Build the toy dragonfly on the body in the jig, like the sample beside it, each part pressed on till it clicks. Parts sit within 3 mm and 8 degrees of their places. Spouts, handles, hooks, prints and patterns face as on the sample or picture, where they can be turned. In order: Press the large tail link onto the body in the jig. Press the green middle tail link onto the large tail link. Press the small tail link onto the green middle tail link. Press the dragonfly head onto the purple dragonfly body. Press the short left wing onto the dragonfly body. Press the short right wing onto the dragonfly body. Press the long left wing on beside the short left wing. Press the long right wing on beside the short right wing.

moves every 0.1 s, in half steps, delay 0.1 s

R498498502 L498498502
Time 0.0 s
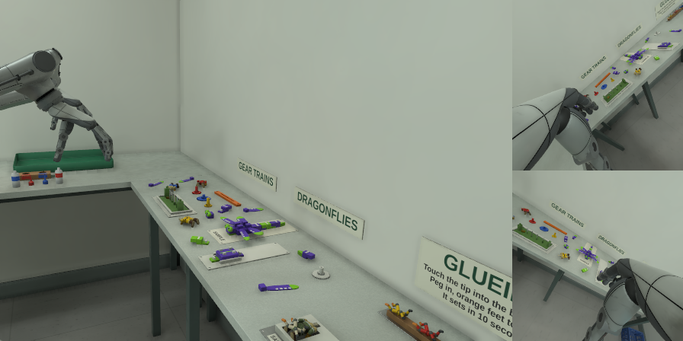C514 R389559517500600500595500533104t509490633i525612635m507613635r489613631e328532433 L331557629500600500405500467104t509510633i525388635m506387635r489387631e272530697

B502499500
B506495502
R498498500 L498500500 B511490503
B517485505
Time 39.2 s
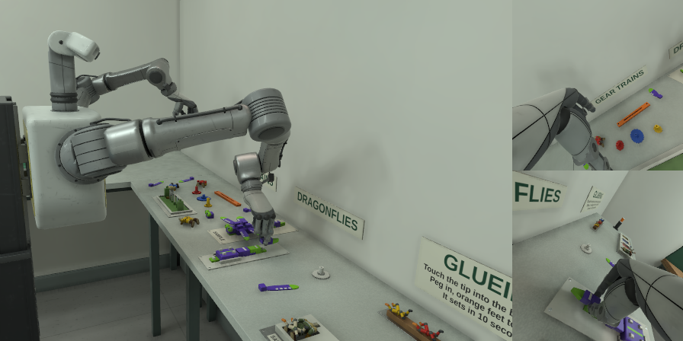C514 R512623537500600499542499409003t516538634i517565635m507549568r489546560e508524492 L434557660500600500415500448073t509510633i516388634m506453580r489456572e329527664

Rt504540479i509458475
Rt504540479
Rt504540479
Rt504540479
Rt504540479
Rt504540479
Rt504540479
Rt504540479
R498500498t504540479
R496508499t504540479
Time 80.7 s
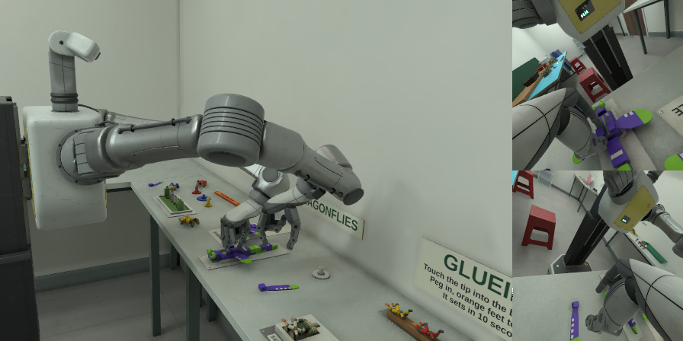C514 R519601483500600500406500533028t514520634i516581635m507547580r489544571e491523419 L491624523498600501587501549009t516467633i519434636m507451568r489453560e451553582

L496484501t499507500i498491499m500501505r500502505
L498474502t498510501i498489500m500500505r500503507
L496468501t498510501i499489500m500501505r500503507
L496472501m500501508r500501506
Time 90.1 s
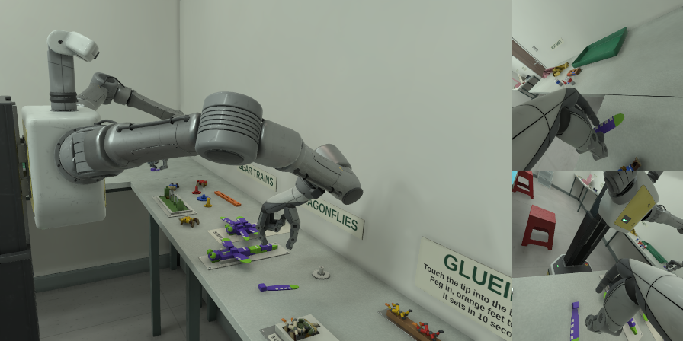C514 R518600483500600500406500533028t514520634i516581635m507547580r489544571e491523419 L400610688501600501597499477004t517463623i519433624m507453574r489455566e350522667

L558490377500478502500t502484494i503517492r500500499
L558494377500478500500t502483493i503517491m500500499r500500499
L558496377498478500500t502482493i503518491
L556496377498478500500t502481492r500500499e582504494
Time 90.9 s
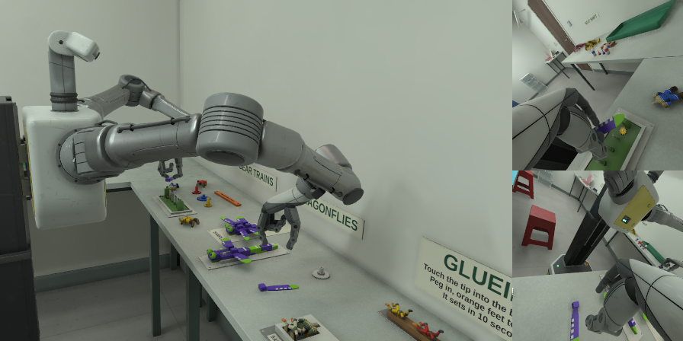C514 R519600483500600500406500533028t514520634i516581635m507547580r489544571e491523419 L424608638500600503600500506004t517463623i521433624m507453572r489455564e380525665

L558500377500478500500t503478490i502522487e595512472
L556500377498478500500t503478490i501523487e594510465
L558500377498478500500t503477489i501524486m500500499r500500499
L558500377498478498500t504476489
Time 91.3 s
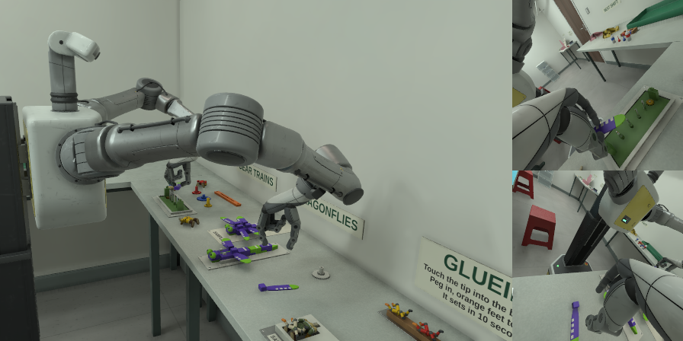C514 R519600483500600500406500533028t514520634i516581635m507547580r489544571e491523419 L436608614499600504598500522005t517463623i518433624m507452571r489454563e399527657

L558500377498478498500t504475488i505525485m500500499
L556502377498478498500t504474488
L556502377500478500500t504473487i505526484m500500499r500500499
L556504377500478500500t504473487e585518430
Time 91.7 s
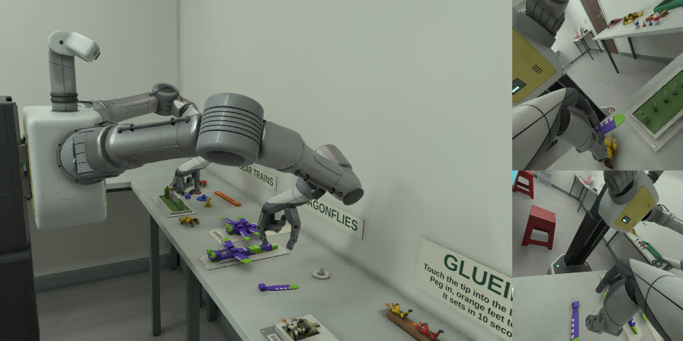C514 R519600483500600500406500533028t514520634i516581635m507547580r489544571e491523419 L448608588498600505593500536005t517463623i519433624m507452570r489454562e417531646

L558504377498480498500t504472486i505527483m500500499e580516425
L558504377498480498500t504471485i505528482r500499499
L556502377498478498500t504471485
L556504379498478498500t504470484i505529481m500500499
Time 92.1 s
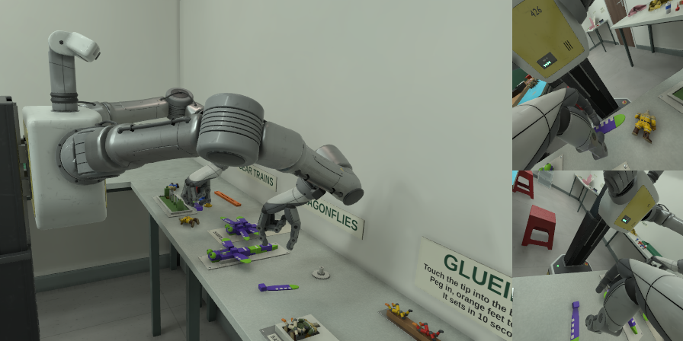C514 R519601483500600500406500533028t514520634i516581635m507547580r489544571e491523419 L461609563497600505587500549004t517463623i519433624m507452569r489454561e433534630

L554508383500478498500t504470484
L551514388500480498500t504470484
L545524399498482498500t504470484m500499499
L539536413498486498500t505470484
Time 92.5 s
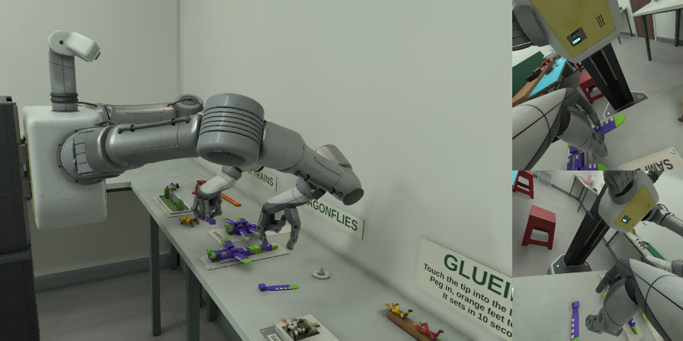C514 R519601483500600500406500533028t514520634i516581635m507547580r489544571e491523419 L471612541496600506579500561005t517463623i519433624m507452568r489453561e444539612

L524544445498490498500t505470484r500500499
L510542473t505470484
L501526492t505470484
L498510498t505470484
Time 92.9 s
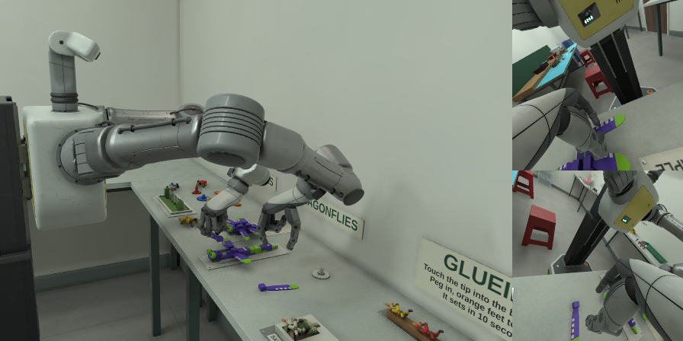C514 R519600483500600500406500533028t514520634i516581635m507547580r489544571e491523419 L475620533496600505577500564005t517463623i519433624m507451568r489453560e447545605

Lt505470484
Lt505470484
Lt505470484
Lt505470484
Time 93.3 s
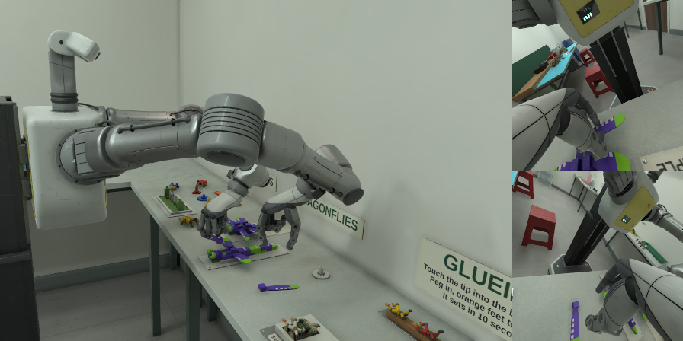C514 R519600483500600500406500533028t514520634i516581635m507547580r489544571e491523419 L475620533496600505576500564005t517463623i519433624m507451568r489453560e447545605

Lt505470484
L495498503t505470484
Lt505470484
hold
hold
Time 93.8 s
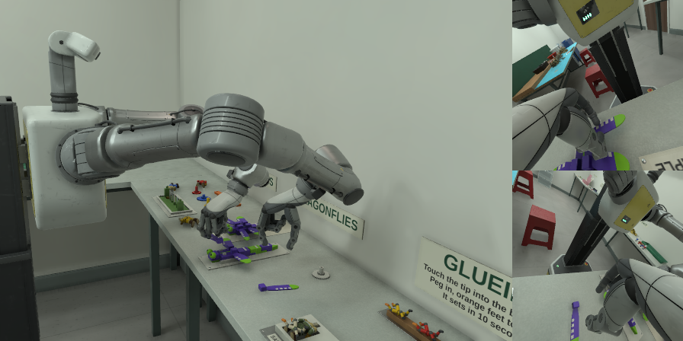C514 R519600483500600500406500533028t514520634i516581635m507547580r489544571e491523419 L475620533496600505576500564005t517463623i519433624m507451568r489453560e446545606

L502510498502496502500
L506522499501492504500
L504522501
L500516500
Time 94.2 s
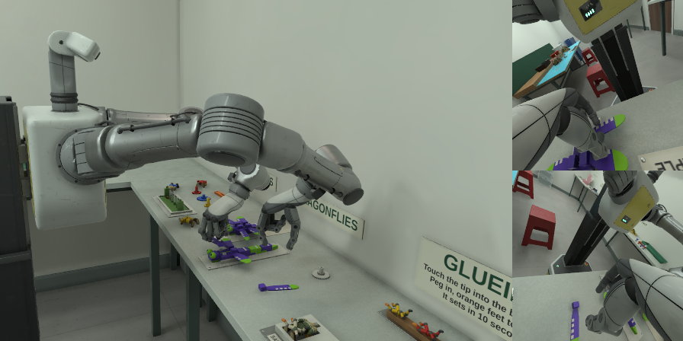C514 R519601483500600500406500533028t514520634i516581635m507547580r489544571e491523419 L476624533494600505574501567005t517463623i519433624m507451568r489453560e447548605

L496510499
L496506499
L496504501
L498504502
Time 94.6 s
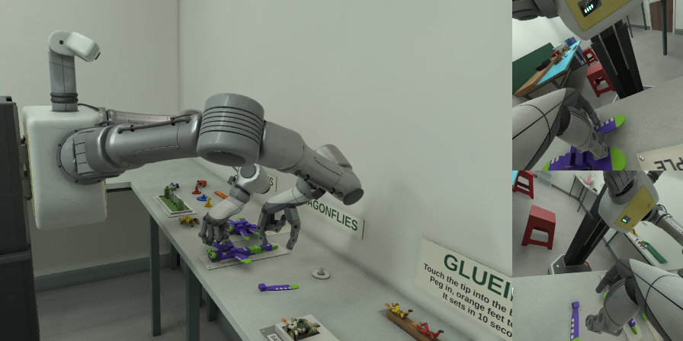C514 R519600483500600500406500533028t514520634i516581635m507547580r489544571e491523419 L476626533494600505574501567005t517463623i519433624m507451568r489453560e447550604

hold
hold
hold
Lt503484494i502517492
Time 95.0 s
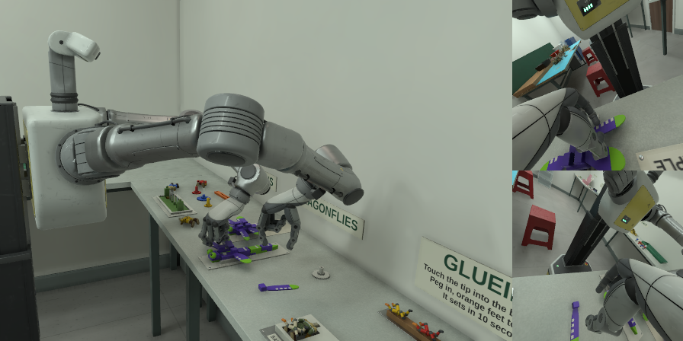C514 R519600483500600500406500533028t514520634i516581635m507547580r489544571e491523419 L476626533494600505574501567005t517463623i519433624m507451568r489453560e447550604

Lt500499500i500501500
Lt500501500i500499500
hold
Lt500502500i500498500
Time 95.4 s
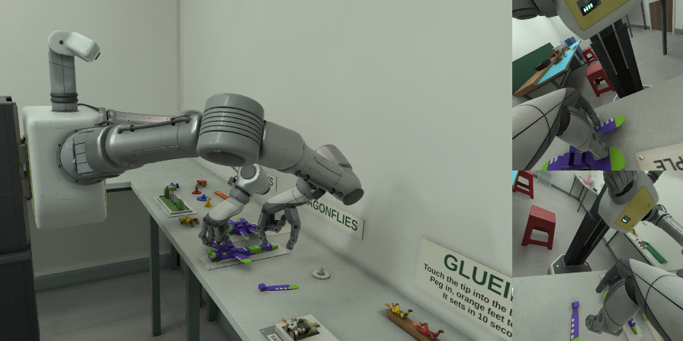C514 R519600483500600500406500533028t514520634i516581635m507547580r489544571e491523419 L476626533494600505574501567006t517463623i519432625m507451568r489453560e447550604

L496498499t499505500i499497500m500501504r500501503
Li499498499m500502507r500501505
Lm500502508r500501507
Lm500501508r500501506
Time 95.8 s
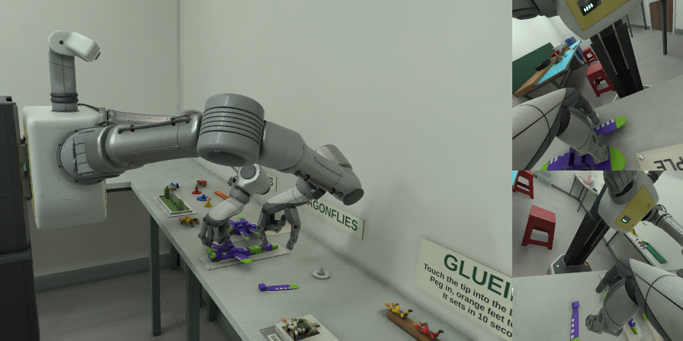C514 R519600483500600500406500533028t514520634i516581635m507547580r489544571e491523419 L476626533494600505574501567010t517468623i518430624m507453574r489455565e447550604

Lr500501505
Li500501500m500500504r500502504
Lt500500499r500501503
hold
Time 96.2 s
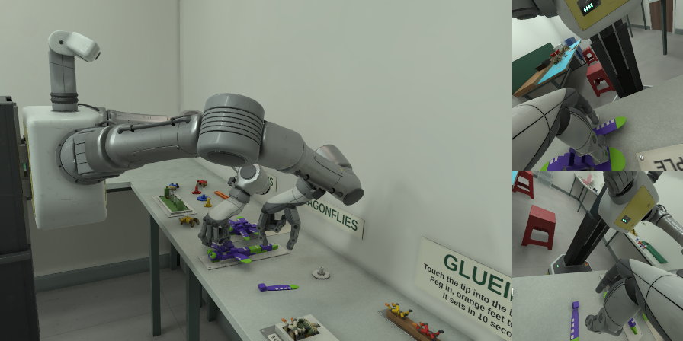C514 R519600483500600500406500533028t514520634i516581635m507547580r489544571e491523419 L476626533494600505574501567010t517468622i518430624m507453580r489457571e447550604

hold
L498492500
L501484496500502498500
L506480485496510497500
L515480470495522495500
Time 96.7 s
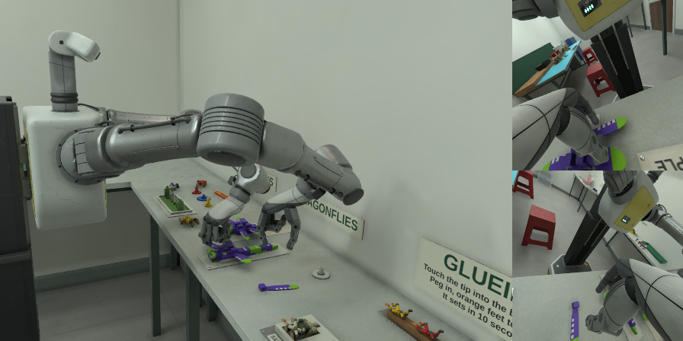C514 R519600483500600500406500533028t514520634i516581635m507547580r489544571e491523419 L477624532495600505575500566010t517468622i518430624m507453580r489456571e447549603

L522484463493528493500
L522490463493530493500
L514496474495522495500
L504498486
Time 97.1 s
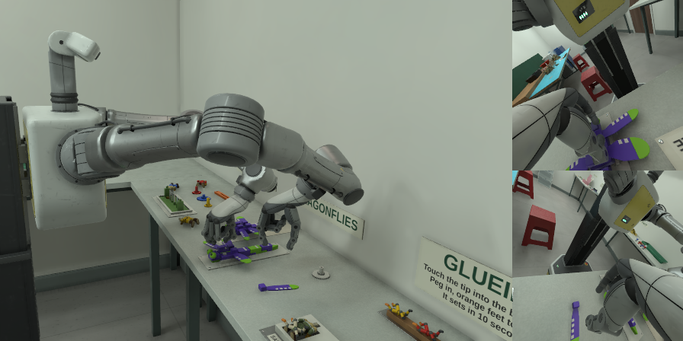C514 R519601483500600500406500533028t514520634i516581635m507547580r489544571e491523419 L481622525499600501586501550010t517468622i518430624m507453580r489456571e450549592

hold
hold
hold
Lt500497500i500503500
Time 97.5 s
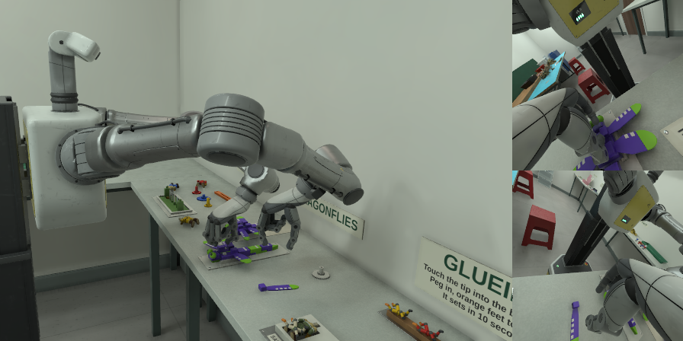C514 R519600483500600500406500533028t514520634i516581635m507547580r489544571e491523419 L482622524500600500587500549010t517468622i518430624m507453580r489456571e450549592

Lt501496500i500505500
L498500502i500505500
Lt501496500i501505500
Lt501496500i501505500
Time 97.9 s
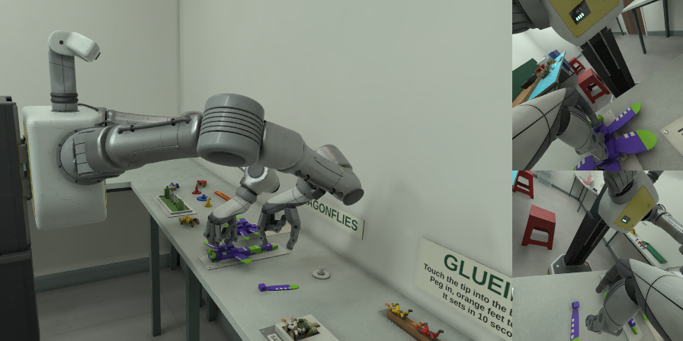C514 R519600483500600500406500533028t514520634i516581635m507547580r489544571e491523419 L482622524500600500587500549004t517464622i519436624m507453580r489456571e450550592

Lt501496500i501505500
Lt500496500i500505500
Lt500496501i500505500
Lt500496501i500505500
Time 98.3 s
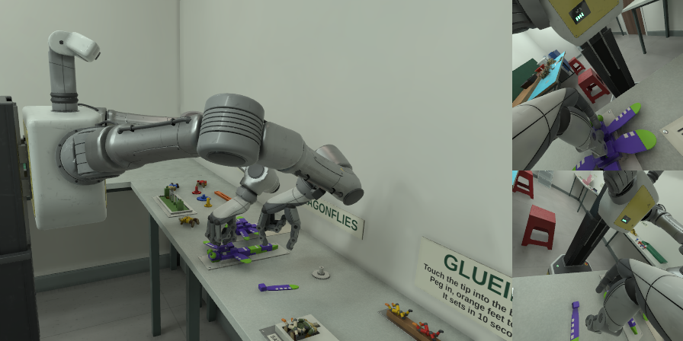C514 R519600483500600500406500533028t514520634i516581635m507547580r489544571e491523419 L482622524500600500587500549000t518460622i519441624m507453580r489456571e450550592

Lt501496500
Lt500498499i500502499
Lt501495498i501505497m500500498r500500498
Li501504498m500500496r500500497
L496500501r500500497
Lm500500497r500500497
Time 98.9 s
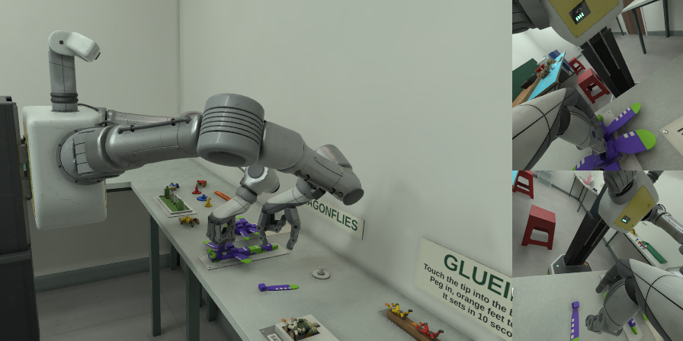C514 R519600483500600500406500533028t514520634i516581635m507547580r489544571e491523419 L482622524500600500587500549000t518457622i520444624m507453577r489456569e450550592

Lt500497499m500500497r500499497
L498500502m500499498
L498502502
L496506499
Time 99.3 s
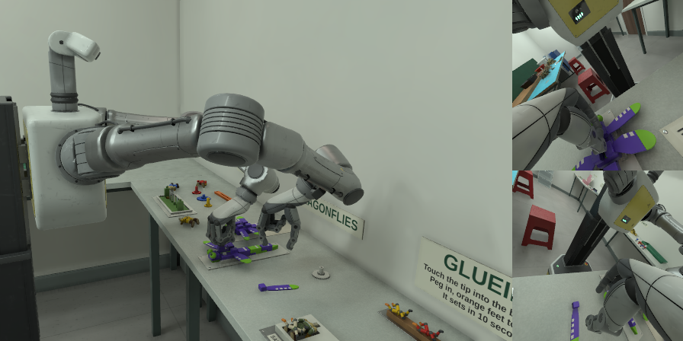C514 R519600483500600500406500533028t514520634i516581635m507547580r489544571e491523419 L482623524500600500587500549000t518457622i520444624m507453574r489455566e450550592

L496510499
L498514502t500498499i500503499
L498518502t501496499i501503499m500500499
L498520502500502498500r500500499
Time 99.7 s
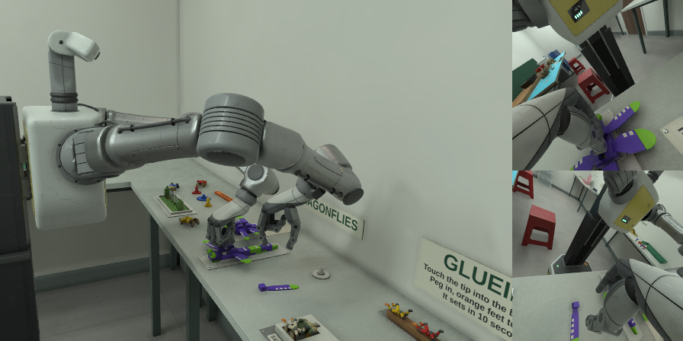C514 R518600483500600500406500533028t514520634i516581635m507547580r489544571e491522419 L482624524500600500587500549000t518457622i520445623m507452574r489455566e450551591

Li500503499m500500498
Lr500500498
hold
hold
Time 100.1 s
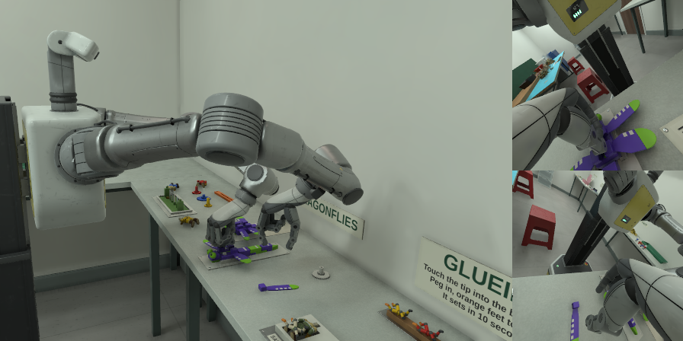C514 R518600483500600500406500533028t514520634i516581635m507547580r489544571e491523419 L482624524500600500588500548000t519457621i520446621m507452572r489455564e450551591

Rt500499500i500502500
Rt499493502i500509502
Rt497482501i499520501
Rt496475500i500525499
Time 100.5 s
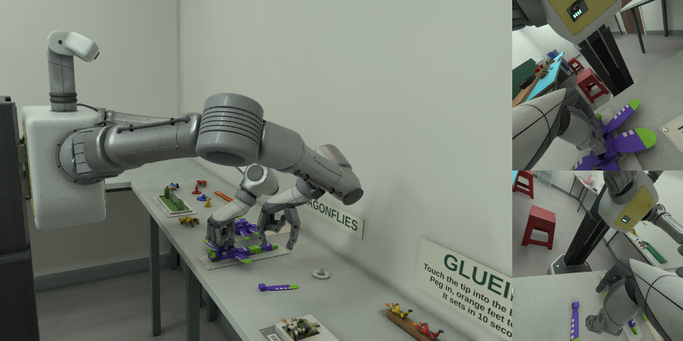C514 R518600483500600500406500533035t513516635i516587637m507547580r489544571e491523419 L482624524500600500588500548000t519457621i520446621m507452572r489455563e450551591

Rt496477497i500521497
hold
hold
Rt500499500 Lt500497500i500502500
